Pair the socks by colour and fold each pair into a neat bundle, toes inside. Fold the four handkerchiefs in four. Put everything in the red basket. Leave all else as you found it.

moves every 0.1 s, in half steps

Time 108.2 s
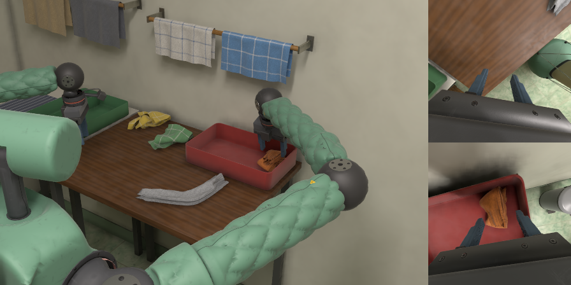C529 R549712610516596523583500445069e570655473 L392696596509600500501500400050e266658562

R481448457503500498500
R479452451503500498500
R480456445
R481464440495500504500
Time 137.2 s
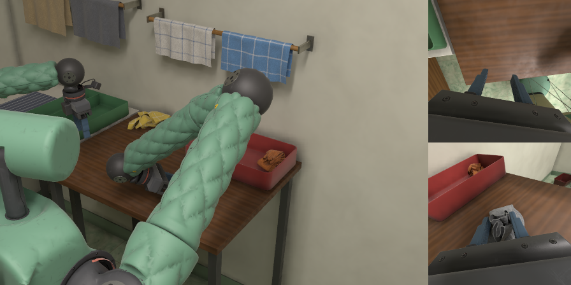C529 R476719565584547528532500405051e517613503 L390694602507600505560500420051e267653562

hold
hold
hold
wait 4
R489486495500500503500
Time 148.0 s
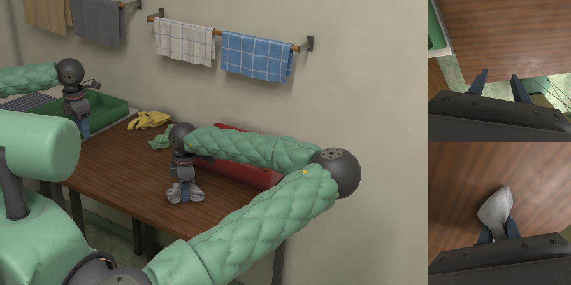C529 R475729563500600500523500403024e566650477 L390694602507600505560500420051e267654562

hold
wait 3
R500488497
R502476499
R503460500
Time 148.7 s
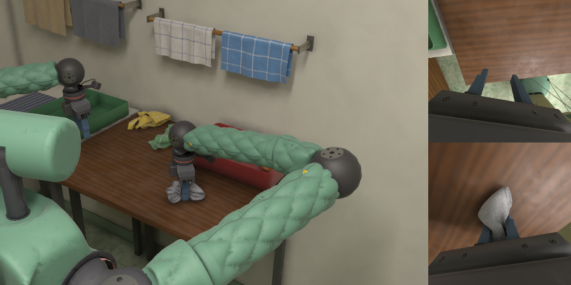C529 R476728563500600500523500403022e566650477 L390694602507600505560500420051e267654562

R503448500500502500500
R506444501502504499500
R507448500500504500500
R510450503501506502500
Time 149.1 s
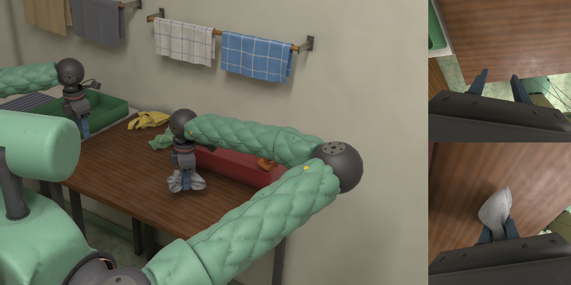C529 R477717563500600500521500402022e566645475 L390694602507600505560500420051e267654562

R515450507501508502500e494482499
R521452509500510500500e495478496
R525454511500512500500
R529454513500512500500
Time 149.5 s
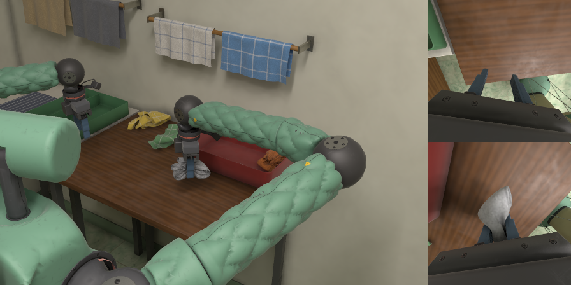C529 R480709565500600500516500401022e566640473 L390694602507600505560500420051e267654562

R532458514500510500500
R528466512500508500500
R520474508500506500500
R511484505
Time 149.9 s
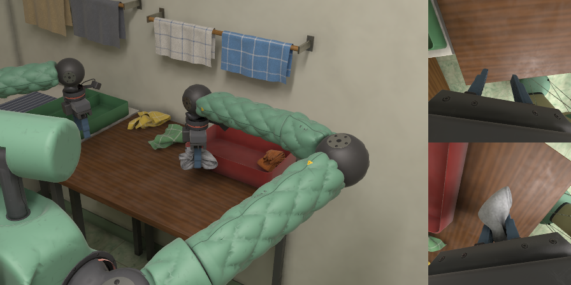C529 R486701568500600500508500400022e566638471 L390694602507600505560500420051e267654562

hold
hold
hold
hold
R517496503502506499500
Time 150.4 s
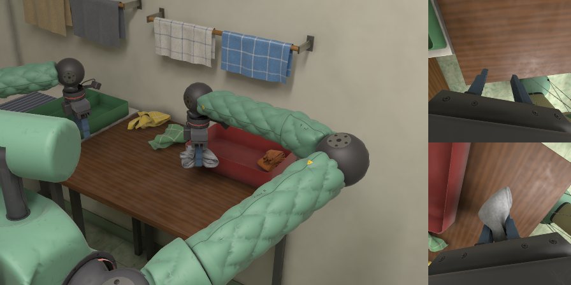C529 R487700569500600500508500400022e566637471 L390694602507600505560500420051e267654562

R535494511502512499500
R556492523500520500500
R571492530500526500500e503506500
R578494533500528500500e503504498
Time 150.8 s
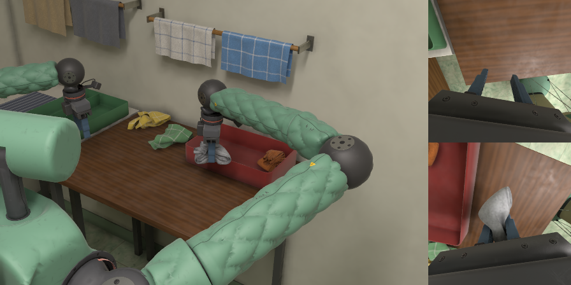C529 R499699575500600500493500400022e568638469 L390694602507600505560500420051e267654562

R575494532500528500500
R571496533500528500500
R568494532502528499500
R569498534502528499500
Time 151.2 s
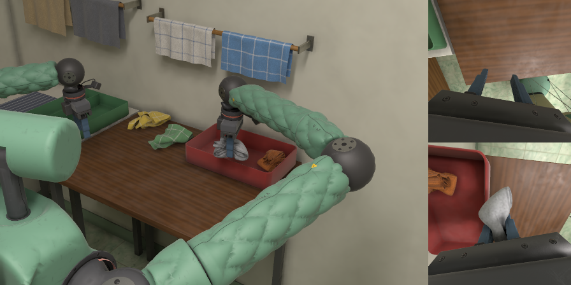C529 R514699582500600500472500404022e569638468 L390694602507600505560500420051e267654562

R569502534502526499500
R569508537500524500500
R571512540500524500500e489516525
R563518536500524500500
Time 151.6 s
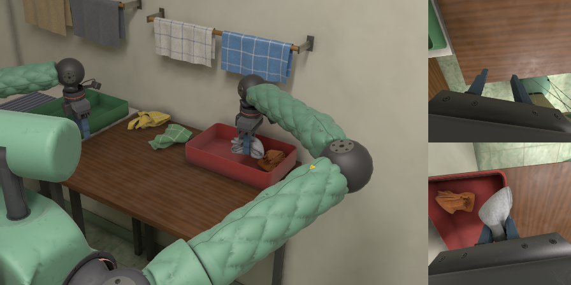C529 R526701589500600500458499409022e568641469 L390694602507600505560500420051e267654562

R553522529502524499500
R535528517502520499500
R520530508502514499500
R508536501
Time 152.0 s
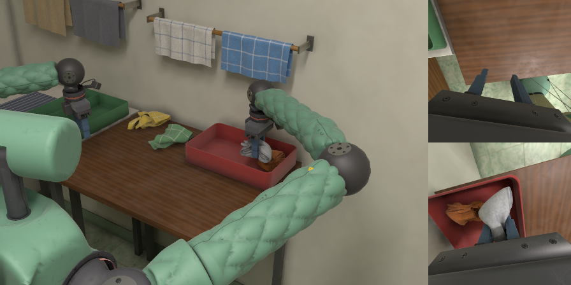C529 R534708594500600500445500417022e568644471 L390694602507600505560500420051e267654562

R504546499
R503556500
R503560500
R502552499
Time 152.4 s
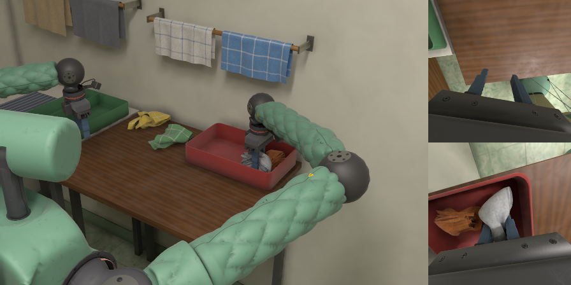C529 R535720595500600500445500417022e569649473 L390694602507600505560500420051e267654562

R500538497e495520514
R499518496
hold
hold
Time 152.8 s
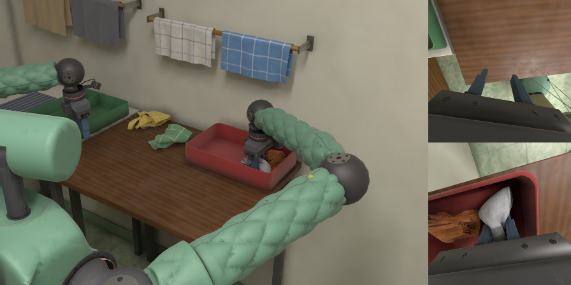C529 R535724594500600500445500417022e569651473 L390694602507600505560500420051e267654562

hold
R502498499
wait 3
R500498497
R500500497
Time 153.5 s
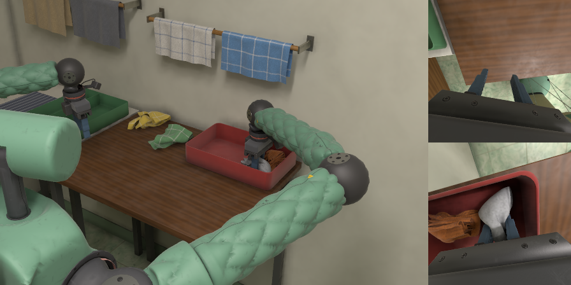C529 R535724595500600500445500417022e569651473 L390694602507600505560500420051e267654562

R500504497
R500506497
R500506497
R500506497
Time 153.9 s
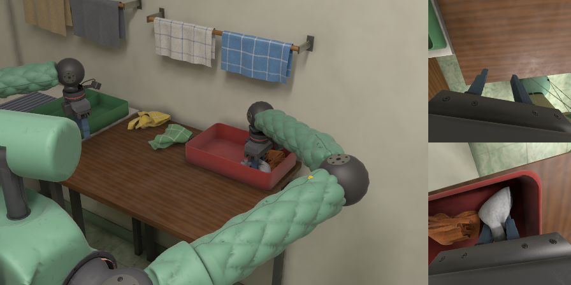C529 R535726595500600500445500417022e569652473 L390694602507600505560500420051e267654562

R500504497
R500504497
hold
hold
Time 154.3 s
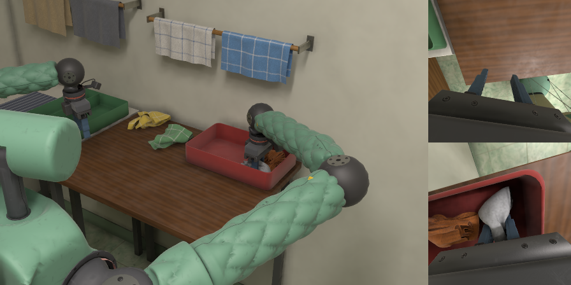C529 R535727595500600500445500417022e569653473 L390694602507600505560500420051e267654562

hold
hold
R500498497500500500538
hold
hold
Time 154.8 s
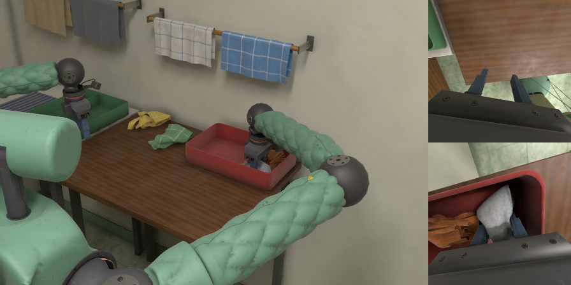C529 R535727594500600500445500417051e569653473 L390694602507600505560500420051e267654562

hold
hold
hold
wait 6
R500488497
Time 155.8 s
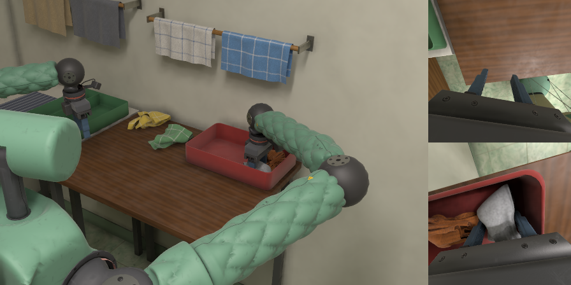C529 R535727594500600500445500417060e569653473 L390694602507600505560500420051e267654562

R500476497
R500462497
R500456497
R499452498
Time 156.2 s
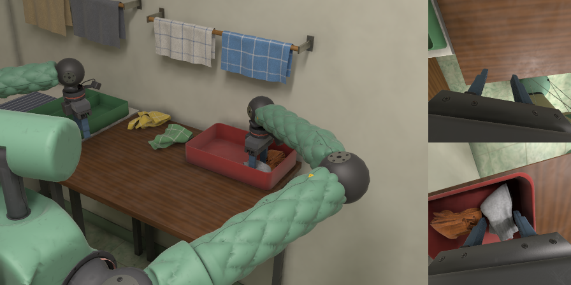C529 R535720594500600500445500417060e569650473 L390694602507600505560500420051e267654562

R500452497
R500452497
R500454497
R498454497500496500500
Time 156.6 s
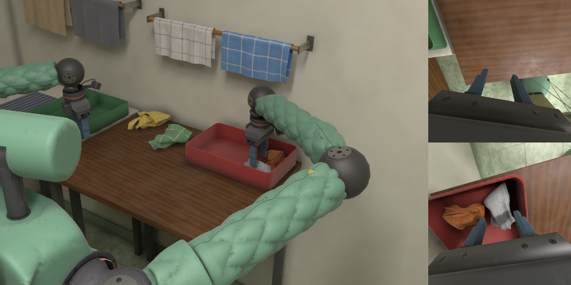C529 R535712594500600500445500417060e569646472 L390694602507600505560500420051e267654562

R495450494500492500500
R481448484501484502500
R467448472500476500500e494480499
R456452463500472500500e496478495
